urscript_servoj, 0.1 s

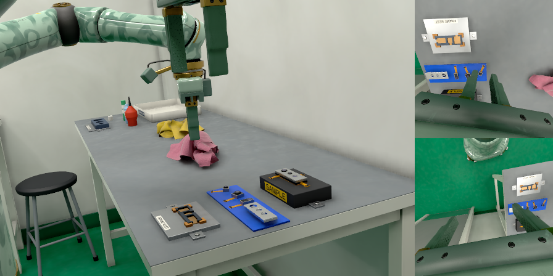R joints 136 32 -96 110 -95 112 -139, 408 -107 313, 0 0 -100, 0 100 0, 110. L joints 118 43 -111 96 131 -96 60, 531 234 146, -1 0 -100, 32 95 0, 25. Torso joints 261. Camera 203 -592 344, 39 89 -23, 90 -42 -10
servoj([2.3677, 0.5578, -1.6746, 1.9234, -1.6543, 1.9577, -2.4335]) # right
rq_move(0) # right
servoj([2.0605, 0.7449, -1.9428, 1.6757, 2.2870, -1.6694, 1.0492]) # left
rq_move(197) # left
set_torso([0.261])

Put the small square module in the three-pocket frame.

servoj([2.3732, 0.5740, -1.6800, 1.9301, -1.6559, 1.9644, -2.4466]) # right
servoj([1.9283, 0.6583, -1.9009, 1.5167, 2.1962, -1.6073, 0.8695]) # left
